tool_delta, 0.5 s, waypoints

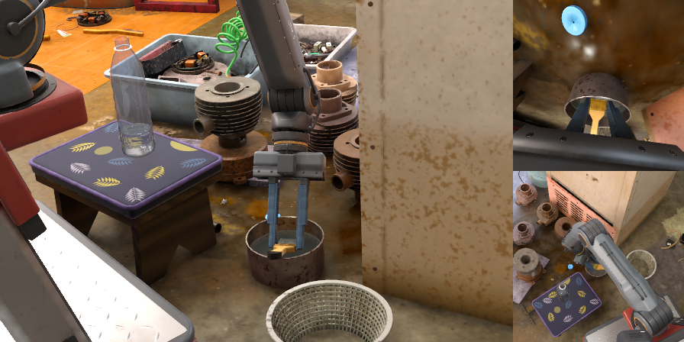R -12 853 1324, -11 81 -58, 98 0 -19, 38. Camera 898, -4 47 88, 100 8 0

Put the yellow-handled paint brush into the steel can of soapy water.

R499500496500500500520
